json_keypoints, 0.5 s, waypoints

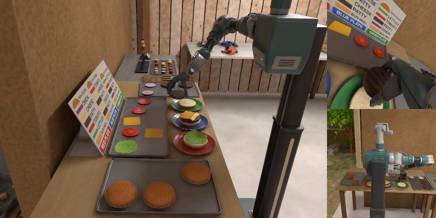R 421 -293 79, 2 -1 -100, 94 -33 2, 93, tips 15 -8 124, 21 100 125, 4 101 126, -13 97 121, -28 96 107. Base. Camera 517 1080 639, -1 -90 -43, -100 0 2
{"arm": {"points": [418.5, -291.5, 199.3, 367.5, -274.3, 78.0, 474.6, -311.5, 80.6], "thumb": [14.7, -7.6, 124.4], "index": [21.1, 100.4, 125.0], "middle": [3.9, 101.3, 125.6], "ring": [-12.7, 96.6, 121.3], "little": [-27.8, 95.9, 106.6]}, "base": [0.0, 0.0, 0.000]}

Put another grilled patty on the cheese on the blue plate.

{"arm": {"points": [389.7, -166.4, 209.2, 344.5, -151.2, 88.6, 437.6, -183.5, 89.9], "thumb": [14.7, 6.0, 126.9], "index": [20.3, 92.8, 126.1], "middle": [3.9, 98.3, 126.0], "ring": [-12.5, 94.6, 121.4]}, "base": [0.0, 0.1, 0.000]}
